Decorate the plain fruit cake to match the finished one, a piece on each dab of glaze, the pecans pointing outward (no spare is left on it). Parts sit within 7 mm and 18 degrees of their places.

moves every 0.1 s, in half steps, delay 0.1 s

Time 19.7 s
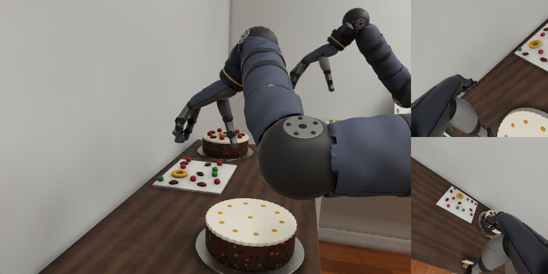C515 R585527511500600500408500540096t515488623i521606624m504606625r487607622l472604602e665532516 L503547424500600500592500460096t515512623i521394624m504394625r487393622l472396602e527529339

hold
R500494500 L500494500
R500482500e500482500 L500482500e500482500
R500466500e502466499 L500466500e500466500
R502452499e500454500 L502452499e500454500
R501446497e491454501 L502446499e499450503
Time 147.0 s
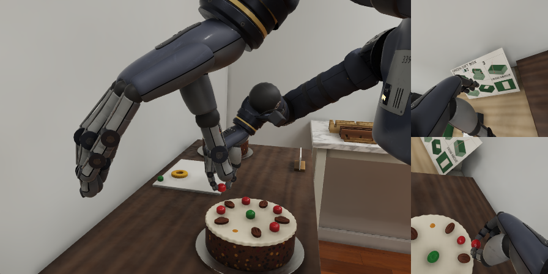C515 R511575425500600500404500472007t515531625i515561626m506544566r490541559l479541554e562546506 L491527322500600500599500514096t515512623i521394624m504394625r487393622l472396602e570502270

R524514410500492500500
R518514432500492500500
R513516455498494501500
R509514476
R502508492
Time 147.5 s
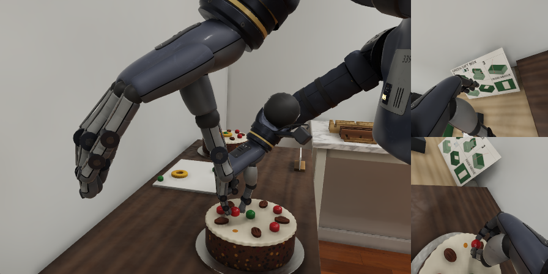C515 R517579403500600500406500466007t515531625i515561626m506544566r490541559l479541554e555552488 L491527322500600500599500514096t515512623i521394624m504394625r487393622l472396602e571502270

hold
hold
hold
R501512502
R501524502
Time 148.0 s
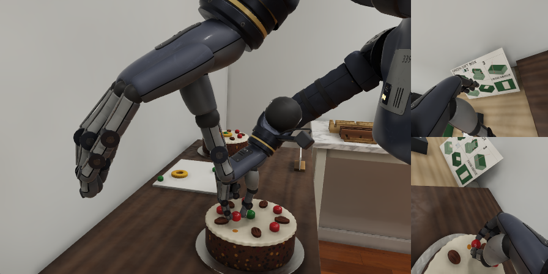C515 R517580402500600500406499466007t515531625i515561626m506544566r490541559l479541554e555552488 L491527322500600500599500514096t515512623i521394624m504394625r487393622l472396602e571502270

R501526502
R500520500
R502516499
R500510500
hold
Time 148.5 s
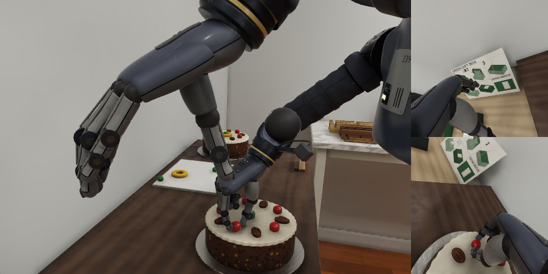C515 R517586402500600500406500466007t515531625i515561626m506544566r490541559l479541554e557554489 L491527322500600500599500514096t515512623i521394624m504394625r487393622l472396602e571502270

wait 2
R500502500t500504499i500497499
Rt501500500i500499500
Rt500498500i500501500
R500498500t500497500i500503500
R501492502t500496500i500504500
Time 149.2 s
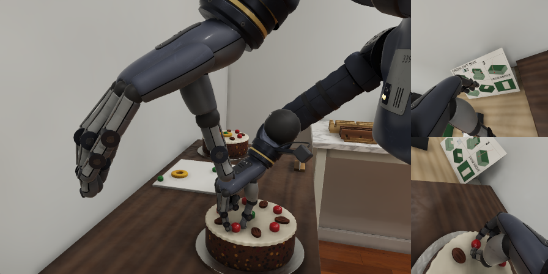C515 R517586402500600500406500466009t515530625i515562626m506544566r490541559l479541554e558555489 L491527322500600500599500514096t515512623i521394624m504394625r487393622l472396602e571502270

R501482502t500493500i500509500m500500502r500500502l500499501
R499470505t500486500i499515500m500499505r500499503l500498503
R496458514t500480500i500521500r500498503e483476510
R490448534m500500505r500499503l501499503e486468527
R482444557502500499500t500491499
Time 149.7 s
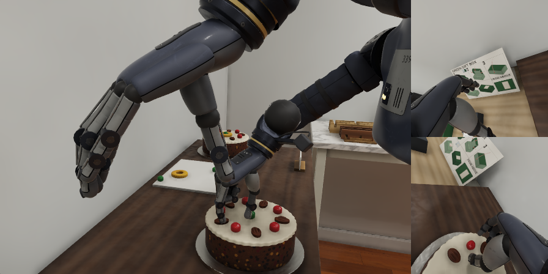C515 R517579405499600500406499466036t515511625i515582626m506543571r490539562l478539557e555550492 L491527322500600500599500514096t515512623i521394624m504394625r487393622l472396602e571502270

R474452580m500500503r500500502l501500502
R469466599r500500502
R467480607
R467492607r500501501l500501501
R466502605r500501501
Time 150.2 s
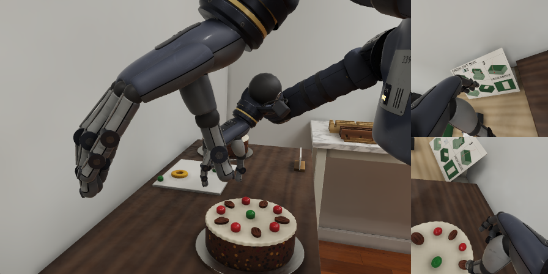C515 R510569426500600500406500466044t515506624i515587626m506543574r490539565l479538559e560543507 L491527322500600500599500514096t515512623i521394624m504394625r487393622l472396602e571502270

R464508606
R465514608e553468559
R465516608
R466520605
R466524605
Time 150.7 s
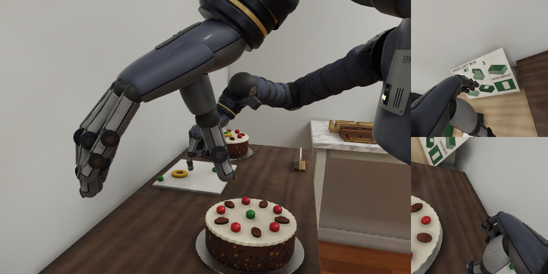C515 R501572454500600500406500466044t515506624i515587626m506543574r490540566l479539560e575536524 L491527322500600500599500514096t515512623i521394624m504394625r487393622l472396602e571502270

R466526605
R468528604
R467530602
R467532602
R467534602
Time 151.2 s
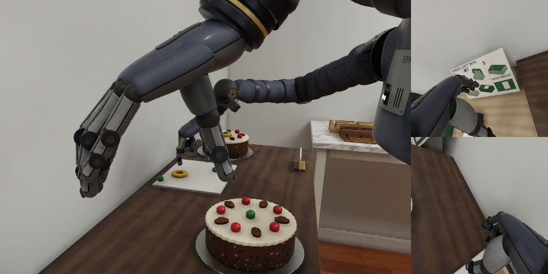C515 R492579483500600500406500466044t515506624i515587626m506543574r490540566l479539560e584532531 L491527322500600500599500514096t515512623i521394624m504394625r487393622l472396602e571502270

R469536601
R468540600
R468542597
R473542585
R478540570
